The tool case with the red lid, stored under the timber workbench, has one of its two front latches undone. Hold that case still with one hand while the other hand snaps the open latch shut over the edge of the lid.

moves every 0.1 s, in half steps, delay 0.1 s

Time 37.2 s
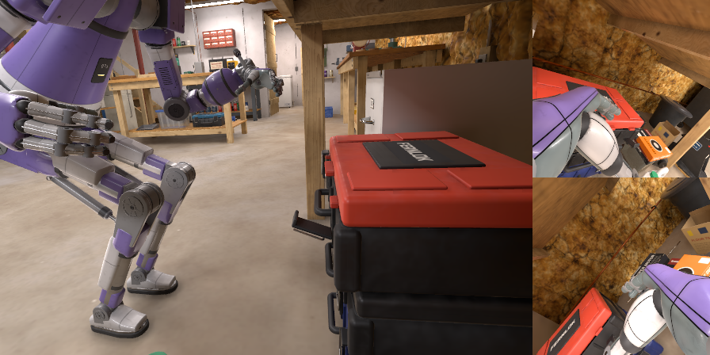C517 R439509360578525558557512418096t515488623i521606624m504606625r487607622e338491407 L492504487469540414408509538096t515512623i521394624m504394625r487393622e416514547

hold
Re489482487
Re474454467
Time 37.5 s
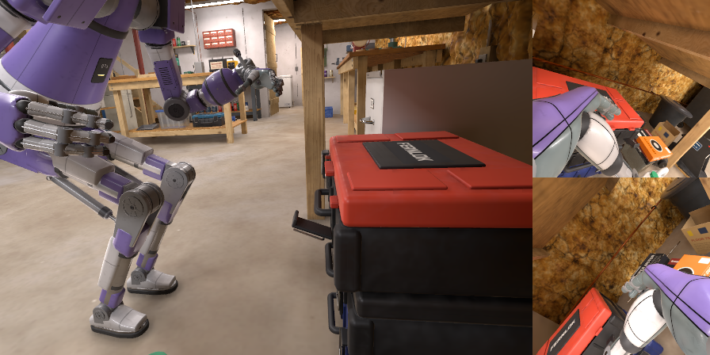C517 R439509359578525557557512418096t515488623i521606624m504606625r487607622e338491407 L492504487469540414408509538096t515512623i521394624m504394625r487393622e416514547

Re470438456
Re475438455
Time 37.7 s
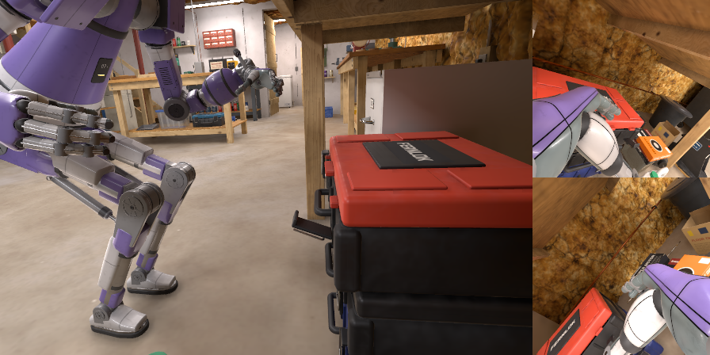C517 R439509360578525558557512418096t515488623i521606624m504606625r487607622e336487404 L491504487469540414408509538096t515512623i521394624m504394625r487393622e416514547

Re483444458
Re487446459
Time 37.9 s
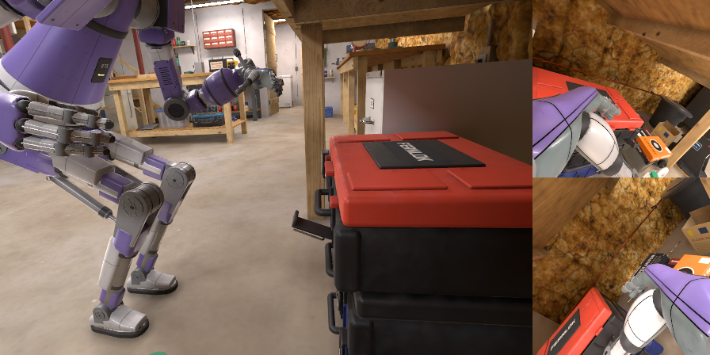C517 R439509360578525558557512418096t515488623i521606624m504606625r487607622e333480399 L492504487469540414408509538096t515512623i521394624m504394625r487393622e416514547

Re492452463
Re497458466
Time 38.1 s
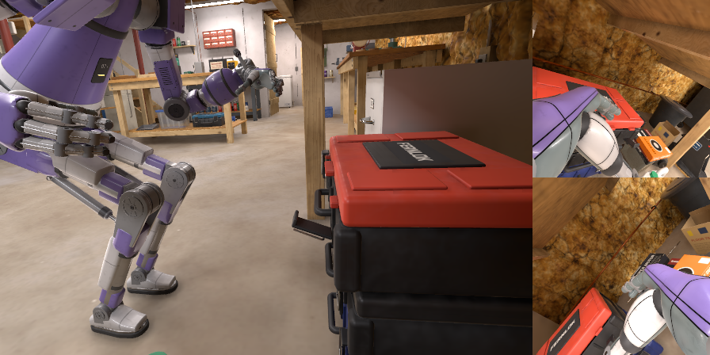C517 R439509359578525558557512418096t515488623i521606624m504606625r487607622e331474394 L491504487469540414408509538096t515512623i521394624m504394625r487393622e416514547

Re499458467
R502506504494498501500e503474475 L501504496502498497500t500496501i500504501m500504500r500505500
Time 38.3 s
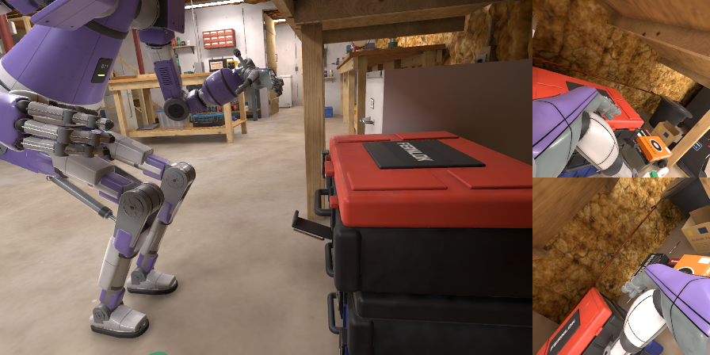C517 R439509360578525558557512418096t515488623i521606624m504606625r487607622e331469391 L492504487469540414408509538096t515512623i521394624m504394625r487393622e416514547

R508522513483496503500e505508496 L502518484509494491500t500490501i500510501m500510500r500510500
R515540523473494503500e506538516 L502532472513488485500t500489501i500512501m500512500r500512500
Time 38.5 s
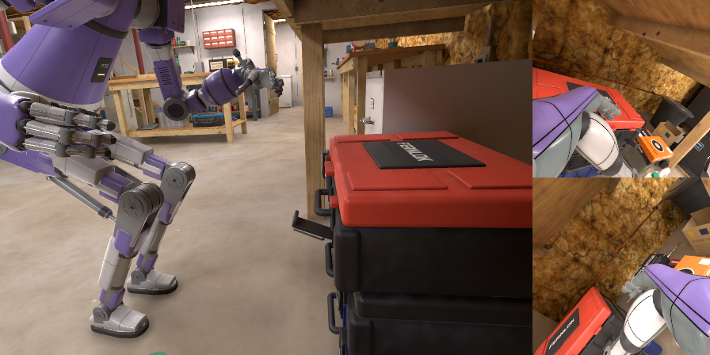C517 R440510360577527558557509419096t515488623i521606624m504606625r487607622e331466388 L492505486470542414408510537096t515510624i521397625m504396625r488396622e415514547

R523558533466494503500e512560528 L505544462516486482500t500487500i500512500m500512500r500512500
R528572540463492503500e518568530 L508552454518486481500t500488500i500511500m500512500r500512500
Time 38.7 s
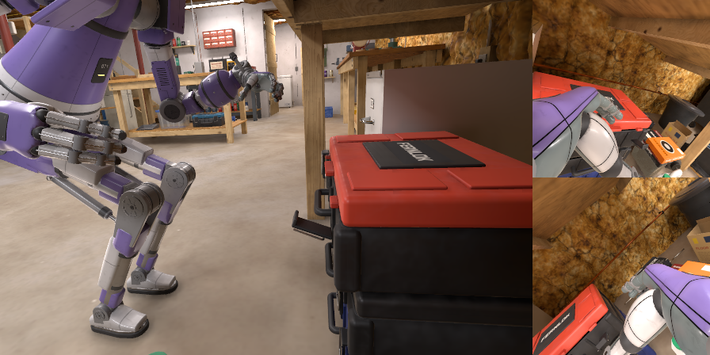C517 R442516363575535556559501419096t515488623i521606624m504606625r487607622e332470389 L492509482477549416407514533081t515501624i521406626m504405625r488405622e413515545

R529576542464492506500 L509558450518486481500t500488500i500511500m500512500r500512500
R527574541465492507500 L509556450518486481500t500487500i500511500m500512500r500512500
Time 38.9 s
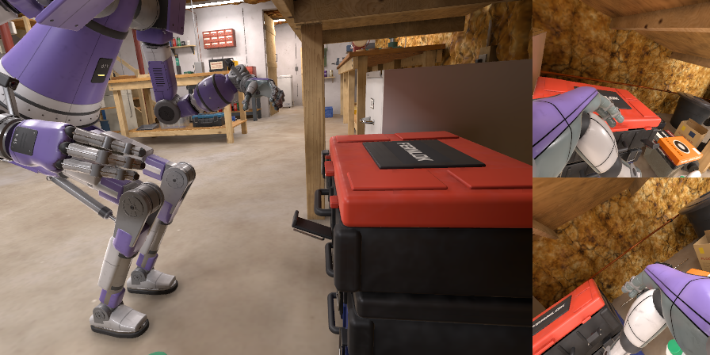C517 R445524368573543552562490422096t515488623i521606624m504606625r487607622e334478393 L494516477485556418406518529066t515493624i521413626m504412625r488412622e410517541

R526574543465492505500 L507556451518486481500t500489500i500511500m500512500r500512500e475502477
R529576545465492505500 L509558450518484478500t500490500i500511500m500512500r500511500e480498493
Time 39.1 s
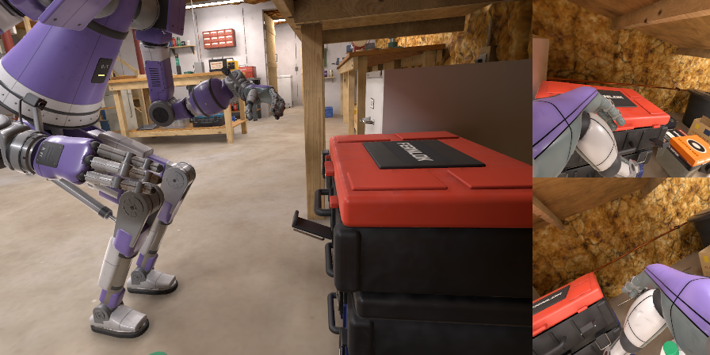C517 R448533372571552548564481426096t515488623i521606624m504606625r487607622e336483395 L495522472494562422406523526051t515486624i521420626m504420625r488420622e407518536

R530574544465492505500 L509558453517484480500t500492500i500506500m500505500r500505500e486500492
R530574541464492506500 L510560451518484481500t500498500i500504500m500504500r500504500e491502481
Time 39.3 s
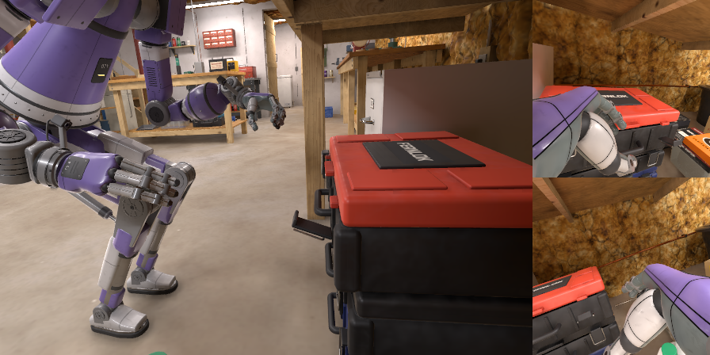C517 R451541377569558543567473431096t515488623i521606624m504606625r487607622e340490400 L496529466503567426407529522038t515480625i521427626m504428625r488427622e405518535

R530576544464492506500 L513560450518486481500m500501500e489506460
R533576543465492505500 L513558450517486480500t500497499i500505499m500503499e483508437
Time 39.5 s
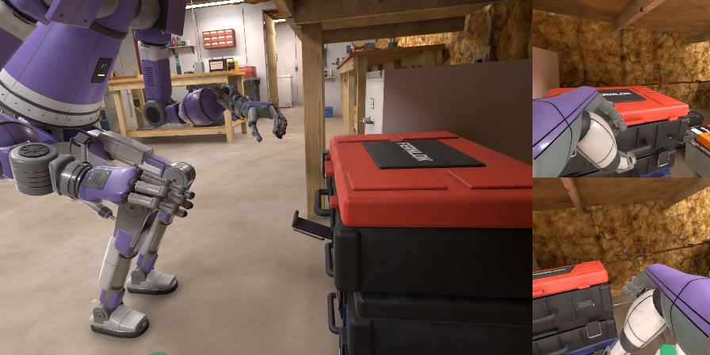C517 R454550381566565536569465437096t515488623i521606624m504606625r487607622e344496405 L498535461512572431408534519034t515478625i521429626m504429625r488429622e404518533

R536574543465492505500 L516556450517486480500t500499500i500501500m500501500
R537576541464492506500 L520558451518484481500t500497500i500502500m500501500
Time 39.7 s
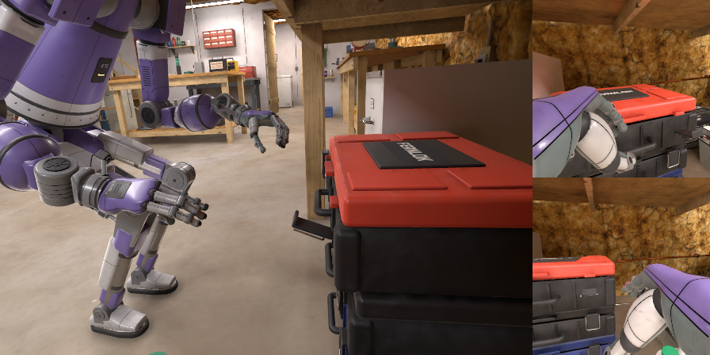C517 R458559386565571529571458444096t515488623i521606624m504606625r487607622e349503411 L500542456521574436410540517031t515477624i521432625m504430625r488430622e403519527

R538574539465494507500 L524558453518484481500t500500501i500498500
R544572538464494506500e565538553 L526558452518486481500
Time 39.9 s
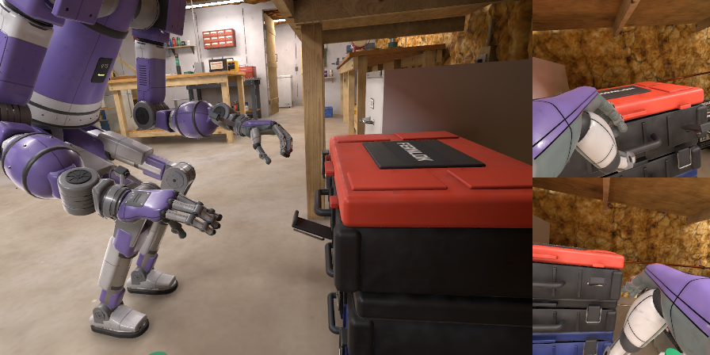C517 R462567390562575521574452452096t515488623i521606624m504606625r487607622e355508419 L503548451530577443412545515030t515476624i521432625m504430625r488430622e401520518

R551570539464492506500e568532536 L532556454518486481500
R556562532465492505500e567528520 L536550459518486481500
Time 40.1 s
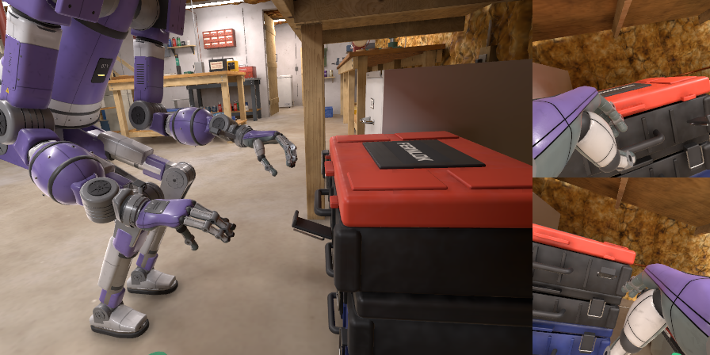C517 R467575394560579512576448461096t515488623i521606624m504606625r487607622e363512425 L506555446538578450415550514031t515477625i521430625m504430625r488430622e401520509

R559550524465492505500e564524513 L538542468518486481500t500500499
R558536514465492507500e559520507 L538534473517486483500
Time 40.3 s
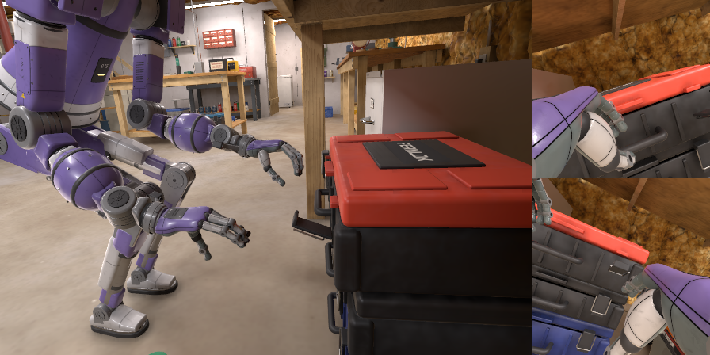C517 R473581397559580504578444470096t515488623i521606624m504606625r487607622e370515428 L511560442546578457418556513031t515477625i521430625m504430625r488430622e404519500

R549520507469492505500e545512502 L531524480514486483500
R533506501478496504500e527506497 L520514489511490488500
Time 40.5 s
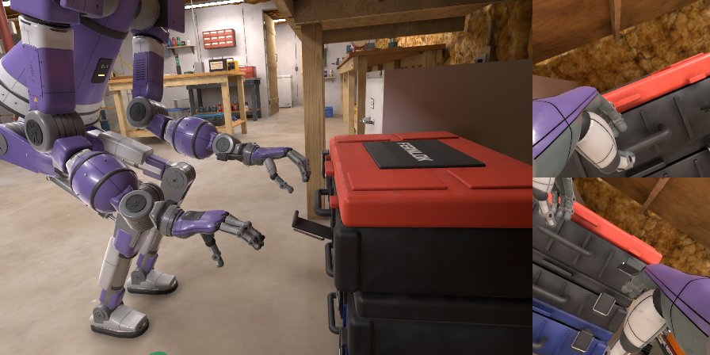C517 R480585398557582495580443480096t515488623i521606624m504606625r487607622e377518429 L515563440553577464421560512031t515476624i521430625m504431625r488430622e407518493

R514502500489498502500 L509506494506496495500
R503500500
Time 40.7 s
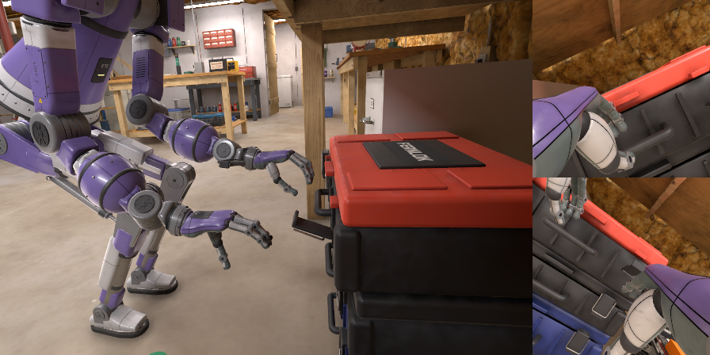C517 R483585398557582490580442485096t515488623i521606624m504606625r487607622e380519429 L517564439557576469423563512031t515477624i521430625m504431625r488430622e409516488

hold
hold
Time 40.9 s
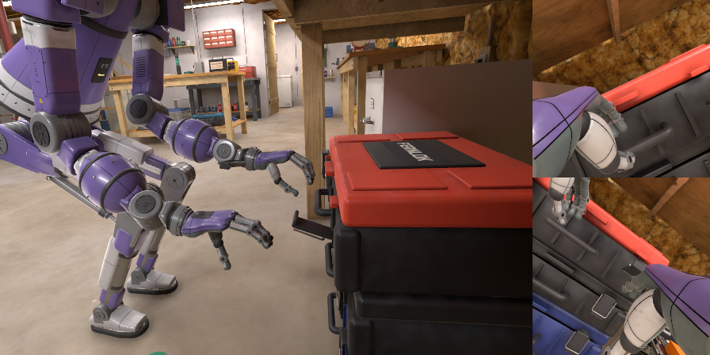C517 R483585398557582490581442486096t515488623i521606624m504606625r487607622e381519429 L517564439558576469423563512031t515477624i521430625m504431625r488430622e409516487

R508504499 L515512496
R517508497 L531522490e545504502
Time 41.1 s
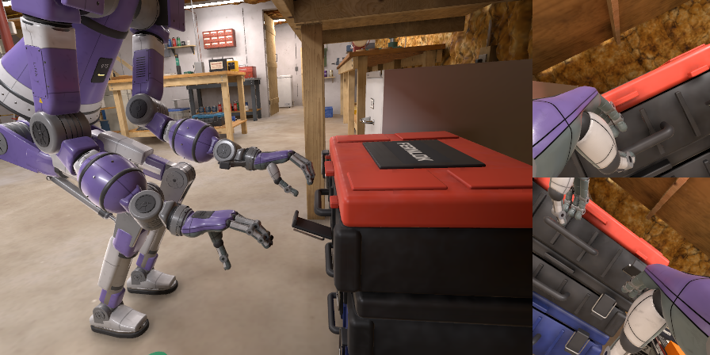C517 R483585398557582490581443486096t515488623i521606624m504606625r487607622e381519429 L517565439557576469423563512031t515477624i521430625m504431625r488430622e409516487

R527510497e523506485 L536530487e558504504
R532512496e526506477 L532532486e558500504
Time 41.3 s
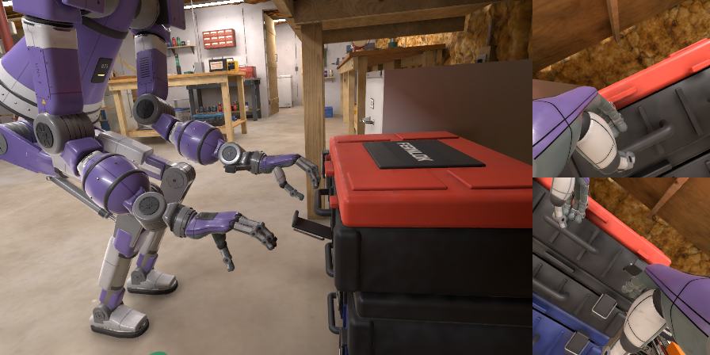C517 R485586397557582490581442485096t515488623i521606624m504606625r487607622e383519429 L521568437557576469423563512031t515477624i521430625m504431625r488430622e414516487

R535510493e531506478 L526528487e554498504
R536508494e531506480 L520526492t500498500i500502500m500503500r500503500e545496505
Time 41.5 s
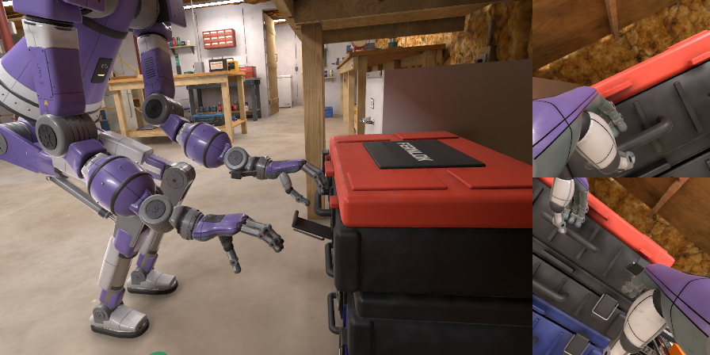C517 R489588397557582490580442486096t515488623i521606624m504606625r487607622e386520426 L525571436558576469423563512031t515477624i521430625m504431625r488430622e421516488

R536504494e532504483 L513518495t500496500i500504500m500505500r500505500e534496504
R538502495e532504486 L509512494i500504500r500505500e523498502
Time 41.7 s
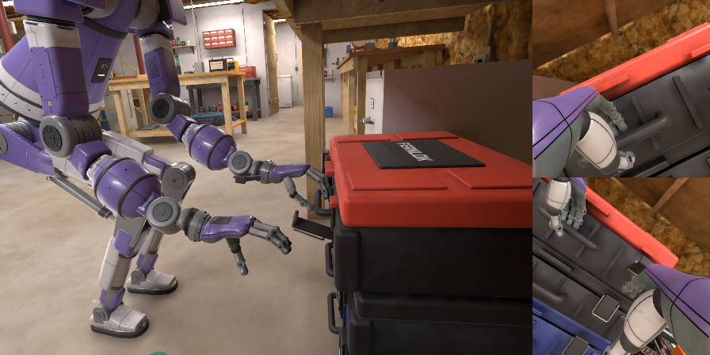C517 R493588396557582490580442486096t515488623i521606624m504606625r487607622e389521424 L527574435557576469423563512029t515476624i521431625m504432625r488431622e426516488

R533502494e531502490 Lt500497500i500504500m500505500r500505500e512498501
R530502496e529502494 Lt500497500i500504500m500505500r500505500
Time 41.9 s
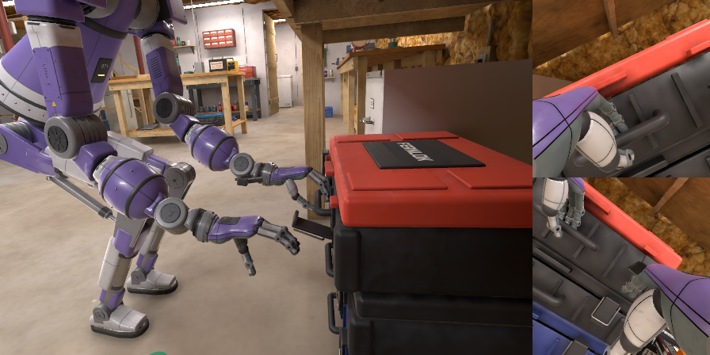C517 R497589395557582490580442486096t515488623i521606624m504606625r487607622e393521422 L527575434557576469423563512024t515473624i521434625m504435625r488435622e429516489

R524500497 Lt500497500i500504500m500505500r500505500
R517500497 Lt500497500i500504500m500505500r500505500
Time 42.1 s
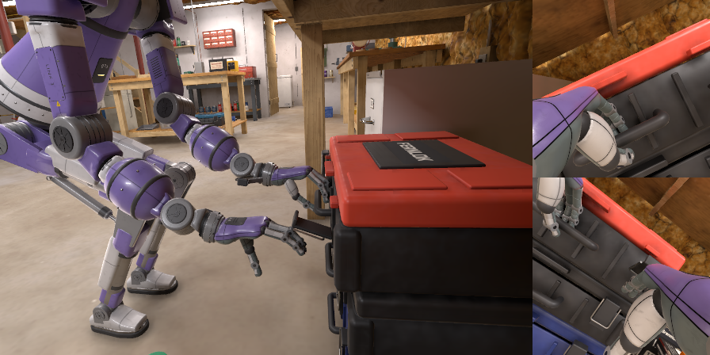C517 R500589395557582490580442486096t515488623i521606624m504606625r487607622e396521422 L527575434557576469423563512019t515472624i521436625m504439625r488438622e429515489

R510500497 Lt500496500i500504500m500505500r500505500
Li500504500m500505500r500505500
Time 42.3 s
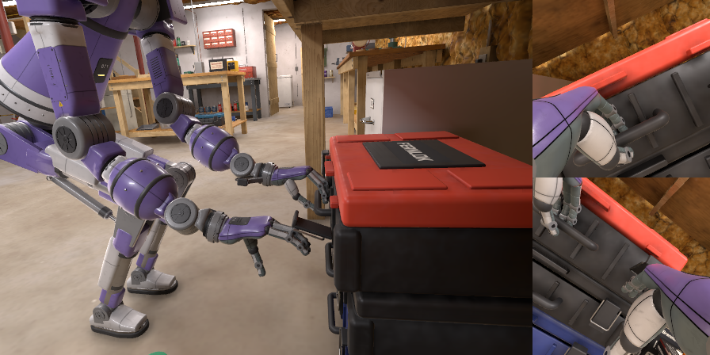C517 R502589395557582490580442486096t515488623i521606624m504606625r487607622e398521421 L527575434557576469423563512015t515470624i521439625m504442625r488441622e429516489

Lt500496500i500505500m500505500r500505500
Lt500496500i500503500m500505500r500505500
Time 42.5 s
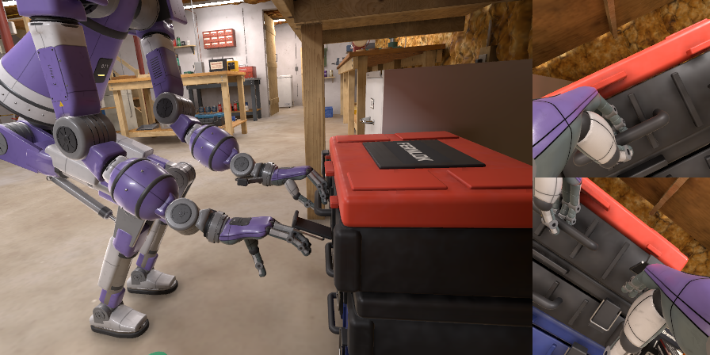C517 R502589395557582490581442486096t515488623i521606624m504606625r487607622e398521421 L527575434557576469423563512010t515468624i521441625m504444626r488444622e429516489

R500498500 Lt499500500i500501499m500501499r500504500
R502482501 Lt500493498i500505498m500502498r500502499
R503466500 Lt501485494i499509496m500504497r500503498
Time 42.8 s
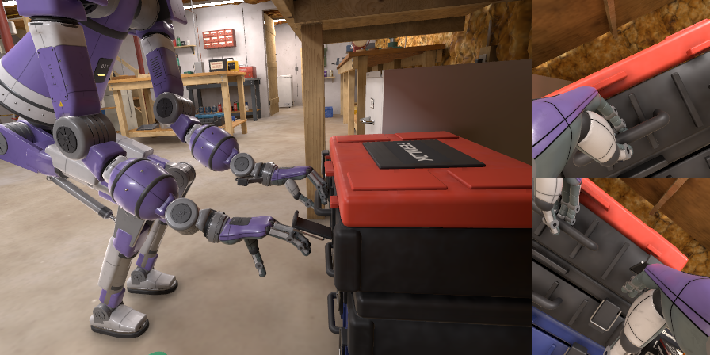C517 R502589395557582490581442486096t515488623i521606624m504606625r487607622e398521421 L527575434557576469423563512008t515467625i521441626m504446626r487447622e429516489

R506456499 Lt502479492i499512495m500506497r501504498
R508454499 Lt502481493i499512496r501503499
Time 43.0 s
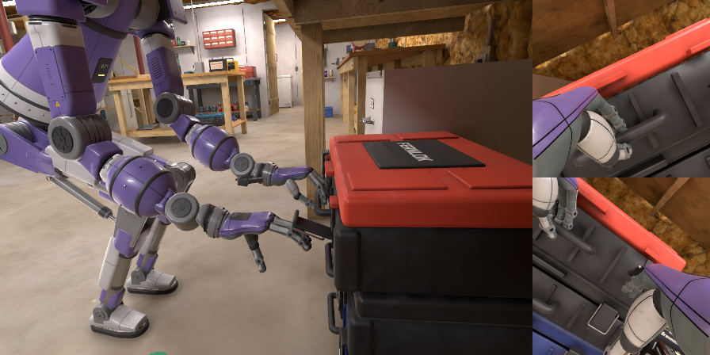C517 R502585394556582490581443485096t515488623i521606624m504606625r487607622e395521420 L527575434557576469423563512006t515465624i521442625m504446625r487447622e429515489

R514452498 Lm501506498r501503499
R516452499 Lm501505498
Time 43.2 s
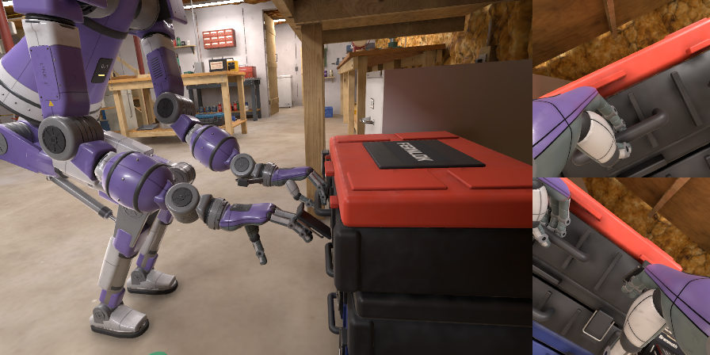C517 R503580394556582490581443485096t515488623i521606624m504606625r487607622e393521417 L528575434557576469423563512004t515464623i521443625m504447625r488447622e430515489

R517452497
R517458497
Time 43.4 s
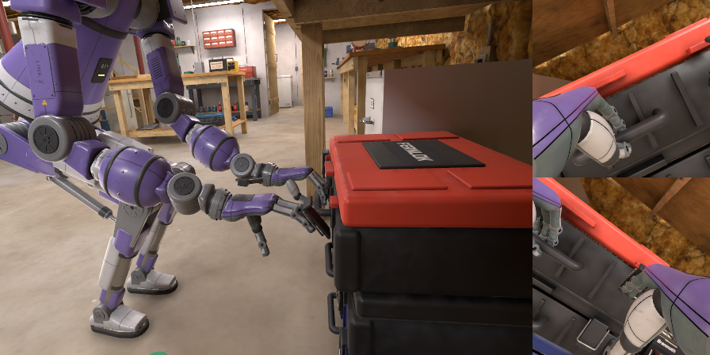C517 R505575394556582490581443485096t515488623i521606624m504606625r487607622e391521412 L528575434557576469423563512004t515464623i520443625m504447625r488447622e430515489

R520466497
R518472498m500501500
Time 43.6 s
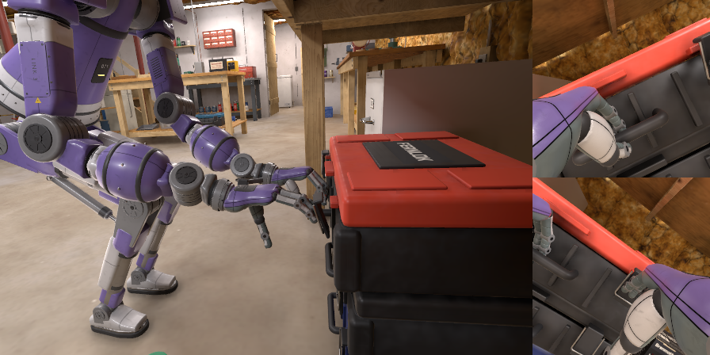C517 R507570394556582490581443485096t515488623i521606624m504606625r487607622e390520407 L528575434557576469423563512004t515464623i521443625m504447625r488447622e430515489

R514484498
R510490497
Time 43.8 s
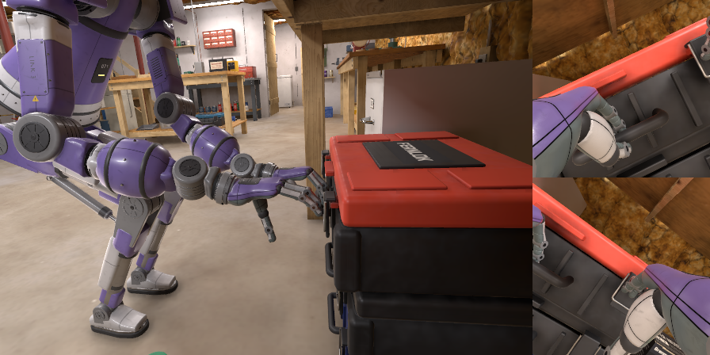C517 R509567394556582490581443485096t515488623i521606624m504606625r487607622e391519404 L528575434557576469423563512004t515464623i520443625m504447625r488447622e430515489

R507496497
hold
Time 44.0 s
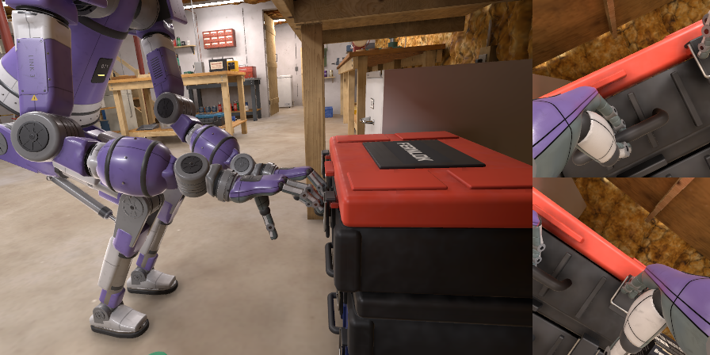C517 R509566393557582490581443486096t515488623i521603625m504605626r487607622e392519403 L528575434557576469423563512004t515464623i521443625m504447625r488447622e430515489

Ri499504498m500503499
Ri499505498
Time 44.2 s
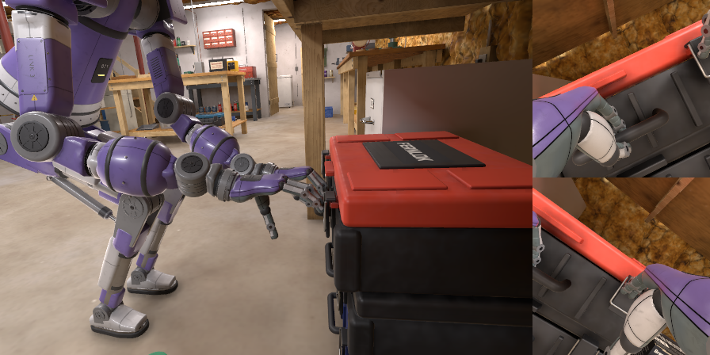C517 R510566393557582490580442486096t515488623i521602625m504604626r487606622e392519403 L528575434557576469423563512004t515464623i521443625m504447625r488447622e430515489

R503500500i499506498m500504499 Lt502487495i500509496m500503498
R492498501i499506498m500504499 Lt501495499i500503499m500501500r500501500
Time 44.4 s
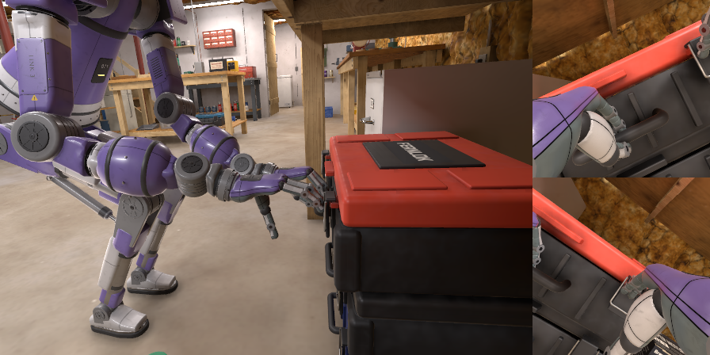C517 R510566393557582490580442486096t515488623i521603625m504604625r487606622e392519403 L528575434557576469423563512004t515464623i521443625m504447625r488447622e430515489

R479496502i499506498m500504500 Lt500501500i500499500m500499500r500499500
R462494505m500501500 Lt500501500i500499500m500499500r500498500
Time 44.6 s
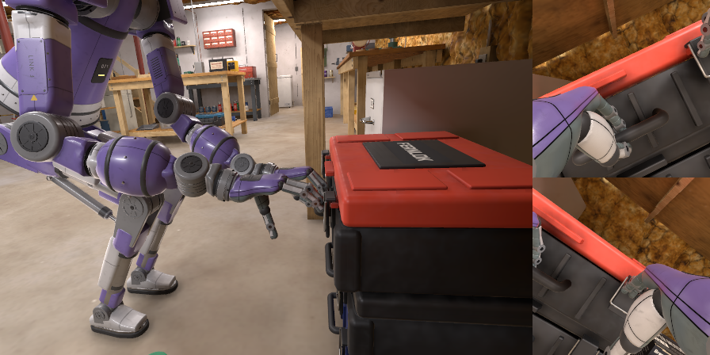C517 R509566394557582490580442486096t515488623i521606624m504607625r487607622e391519403 L528575434557576469423563512005t515464623i521443625m504447625r488447622e430515489

R454494506i501500500m500499500 Lt500501500i500498500m500498500r500498500
R469496505i501498501m500498500 Lt500502500i500498500m500498500r500497500e504502508
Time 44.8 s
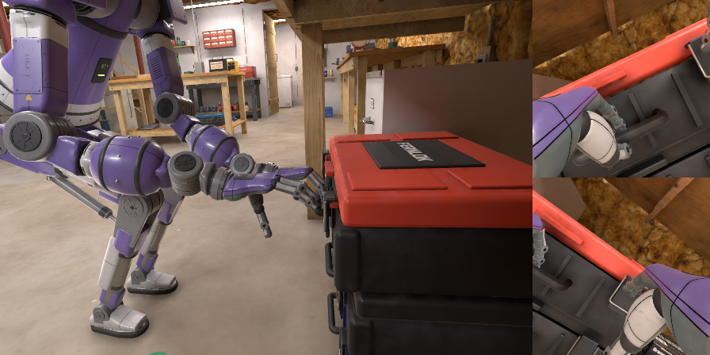C517 R505565394557582490580442486096t515488623i520608623m504608625r487607622e387518403 L527575434557576469423563512008t515466624i521441625m504446625r488446622e429515489

R489500502 Lt500506500i500495500m500492500r500493500e507504517
Lt500512500i500490500m500483500r500490499e511504520
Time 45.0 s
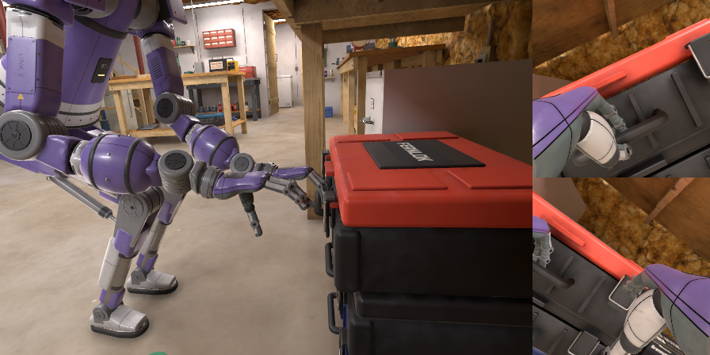C517 R501565395557582490581442486096t515488623i521607624m504607625r487607622e383518403 L527575434557576469423563512010t515467624i521440625m504444626r488444622e430516489

Lm500487500e512506521
Lt500505500i500495500r500491500e514504522
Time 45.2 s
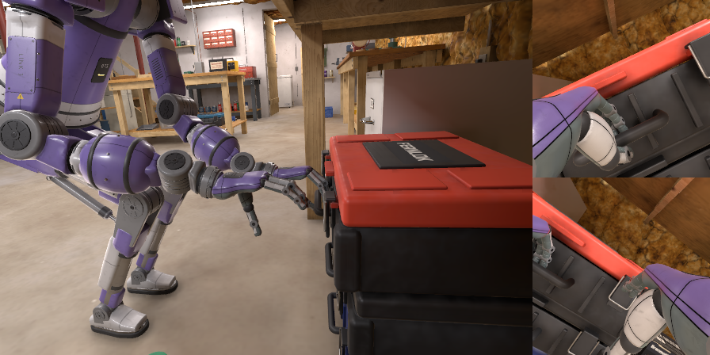C517 R501565395557582490580442486096t515488623i521606624m504607625r487607622e383518403 L527575434557576469423563512021t515472624i521435625m504437626r488439622e431516492

Lt500500501e517504522
Le520502524
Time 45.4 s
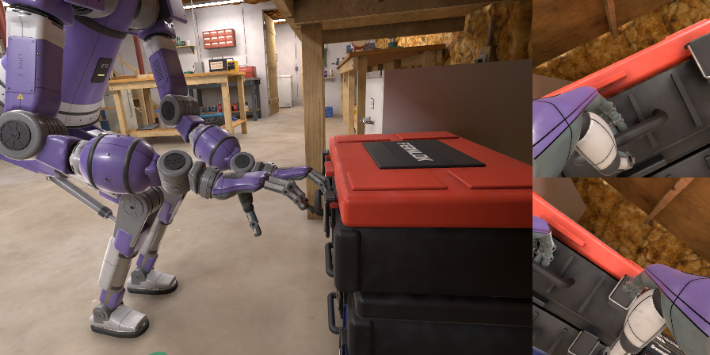C517 R501565395557582490581443485096t515488623i521606624m504607625r487607622e383518403 L527575434557576469423563512032t515478624i521430625m504432625r488434621e432517494

Lt500499500r500498500e524502525
Lm500497500r500498500e526500526
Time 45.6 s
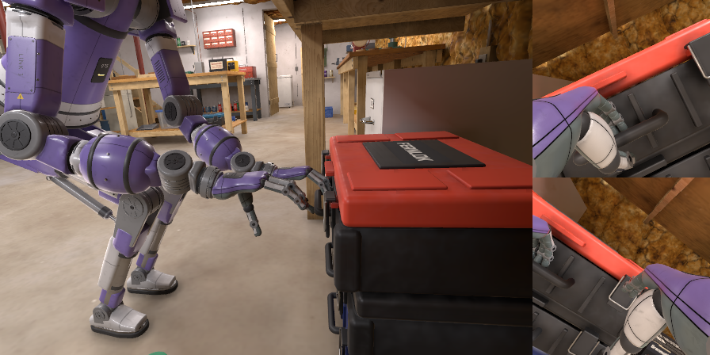C517 R501565395557582490581442486096t515488623i521606624m504607625r487607622e383518403 L527575434557576469423563512031t515477625i521430625m504432625r488431622e434517496

Le529498525
Lr499498500e530496524
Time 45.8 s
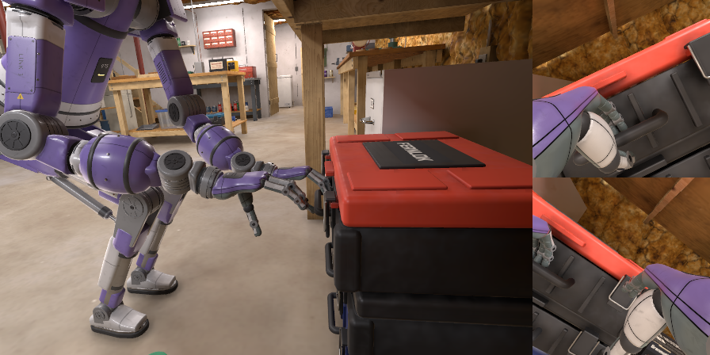C517 R501565395557582490581442486096t515488623i521606624m504607625r487607622e383518403 L527575434557576469423563512031t515476624i521430625m504431625r488430621e436517499

L503498500m500497501e534494521
Le535492520
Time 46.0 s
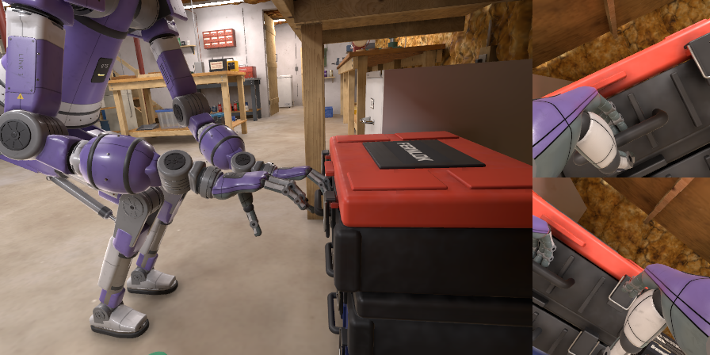C517 R501565395557582490581442486096t515488623i521606624m504607625r487607622e383518403 L527575434557576469423563512031t515476624i521430625m504431625r488430621e439516502

Le536490518
R484498501 L498494503e524494522
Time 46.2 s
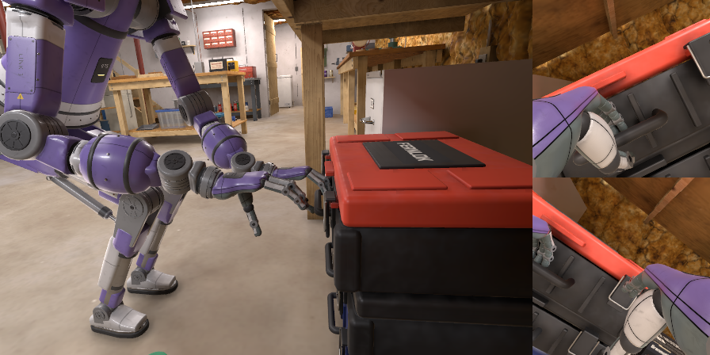C517 R501565395557582490581442486096t515488623i521606624m504607625r487607622e383518403 L527575434557576469423563512031t515477624i521430625m504430625r487430621e443516504

R463494503 L490484507e501504530
R451492507 L474474513e477512543
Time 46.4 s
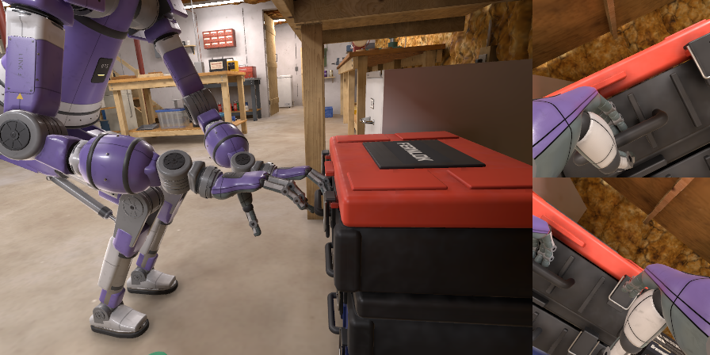C517 R500565395557582490581443485096t515488623i521606624m504607625r487607622e382517403 L527574435557576469423563512032t515477624i521430625m504429625r487430621e446515506

R447492509 L456466518m500501500e460518553
R447492509 L440462519m500502500r501501500e451518559
